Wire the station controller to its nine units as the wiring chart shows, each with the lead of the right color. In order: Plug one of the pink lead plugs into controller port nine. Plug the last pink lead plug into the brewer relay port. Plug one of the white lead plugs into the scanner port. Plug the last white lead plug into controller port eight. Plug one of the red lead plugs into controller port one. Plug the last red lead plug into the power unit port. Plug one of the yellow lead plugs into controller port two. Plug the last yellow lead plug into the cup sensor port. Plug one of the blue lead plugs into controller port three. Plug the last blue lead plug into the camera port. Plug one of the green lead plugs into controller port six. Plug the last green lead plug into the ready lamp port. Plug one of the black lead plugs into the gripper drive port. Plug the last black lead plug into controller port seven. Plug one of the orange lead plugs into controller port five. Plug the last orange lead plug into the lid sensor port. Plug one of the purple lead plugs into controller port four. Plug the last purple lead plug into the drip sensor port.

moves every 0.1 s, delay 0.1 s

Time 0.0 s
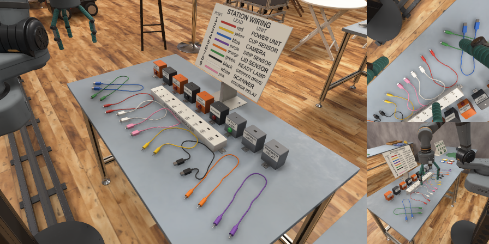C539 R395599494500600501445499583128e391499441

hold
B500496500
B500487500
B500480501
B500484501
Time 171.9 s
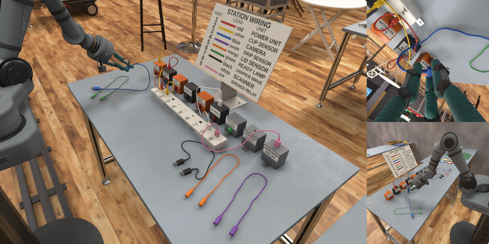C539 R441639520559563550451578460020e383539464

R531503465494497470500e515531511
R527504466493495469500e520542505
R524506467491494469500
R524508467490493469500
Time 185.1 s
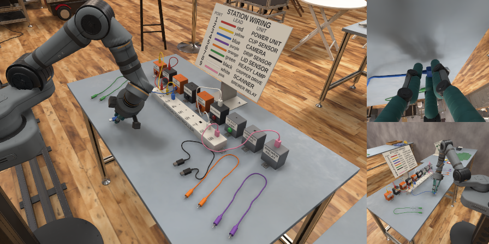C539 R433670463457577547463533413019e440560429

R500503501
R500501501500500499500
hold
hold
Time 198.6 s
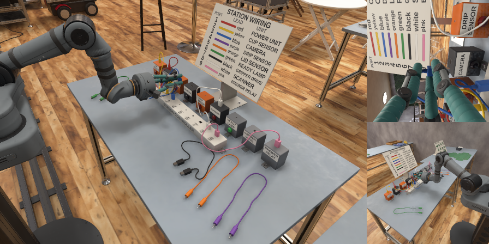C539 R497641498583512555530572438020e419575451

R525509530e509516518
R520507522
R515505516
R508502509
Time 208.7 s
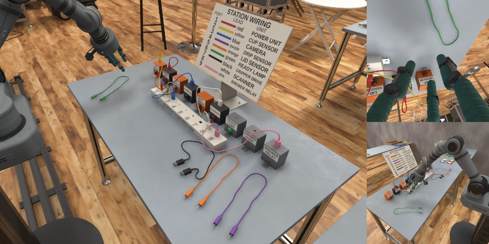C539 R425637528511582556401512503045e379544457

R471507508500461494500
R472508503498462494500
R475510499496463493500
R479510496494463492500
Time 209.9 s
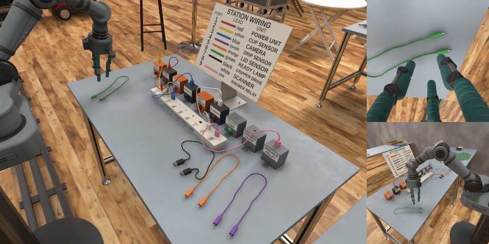C539 R403650520483598505504506400045e383551475

R499507487491481492500
R499505491493486494500
R499502495496492497500
hold
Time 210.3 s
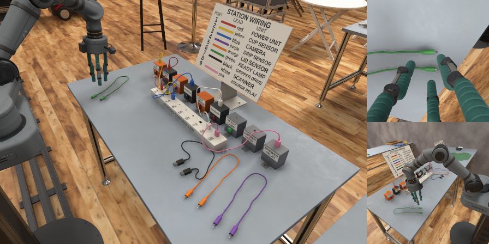C539 R403652515494599491528493404045e380552478

hold
hold
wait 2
R500500499
hold
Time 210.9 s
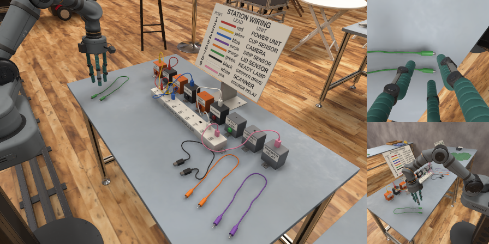C539 R402652515495599489530491405045e379552479

hold
hold
R502511501500501499488e499509503
R505523501500502499500
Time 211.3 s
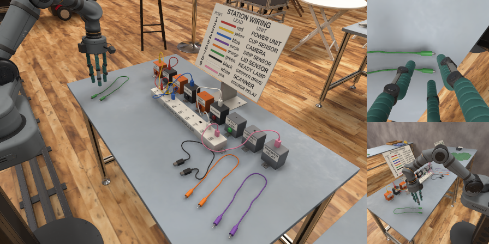C539 R402653515495599489530491405045e379552478

R506531501500502500500
R507532501500502500500
R505529500
R501524499501501500500
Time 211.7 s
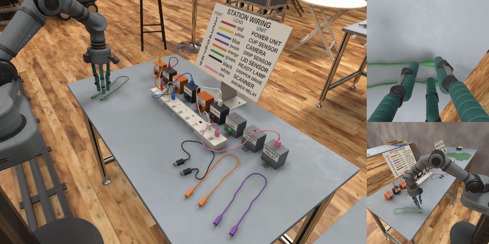C539 R405667515495599489527491404033e383561483

R499518498
R499513499
R500507500
R499504500500500500467
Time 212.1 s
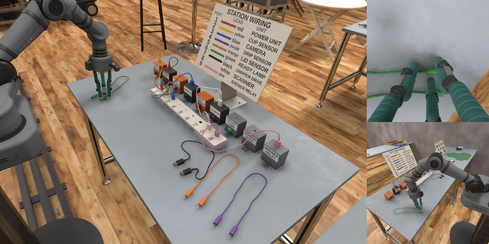C539 R405673515494599490526491404033e384563484

hold
hold
hold
hold
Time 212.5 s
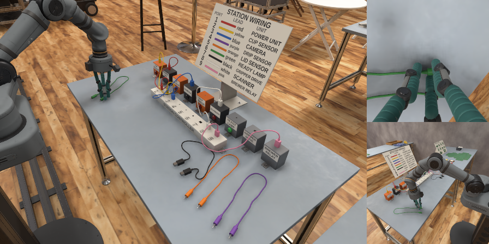C539 R405673515495599490526492404018e384564484

hold
hold
hold
hold
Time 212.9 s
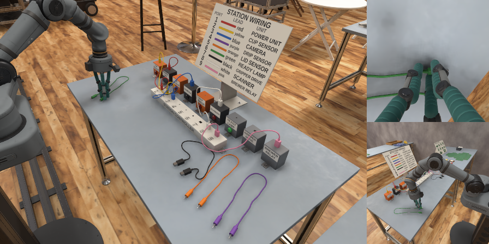C539 R405674515494599490526491404017e384564484

hold
R501488500
R503475499500500499500
R510462493501501496500
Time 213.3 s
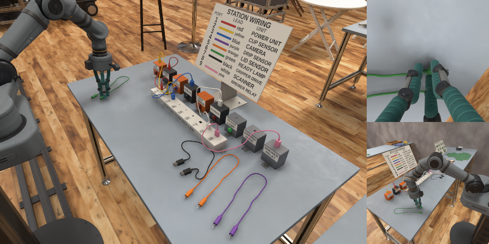C539 R405668515495599490526492404017e383560482

R519455486502502493500e490471476
R530454478503503490500e490471470
R538458473503504488500e490472467
R543461470504505486500e490476467
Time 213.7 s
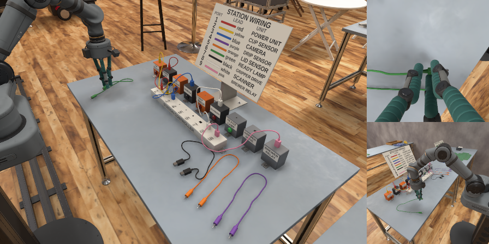C539 R415652508506600495522493403017e380551474

R546464468504505484500
R547469467507505483500
R548474467510505482500
R547482468514505481500
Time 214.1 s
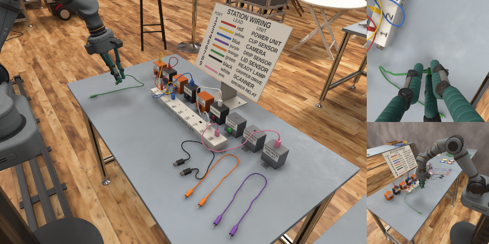C539 R437636492532594505513501401017e374539455

R543491472517505482500
R536498477519504483500
R534501478518503484500
R532504479519503485500
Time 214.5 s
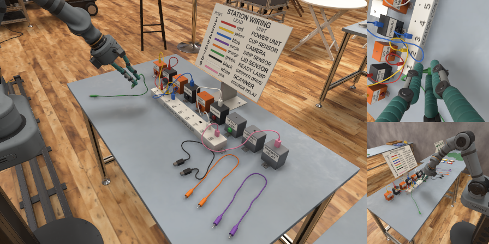C539 R454634481556579525510523403017e373536444

R531507480521502485500e534508486
R530510482522501485500e542521483
R531511481522502485500e548534479
R531511480522502485500
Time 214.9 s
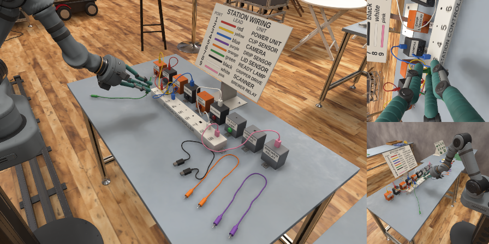C539 R467638472572554544516549414017e389545436

R534512479522502484500
R540516479522501485500e557568469
R545520479521501485500e557574472
R548524483516501489500
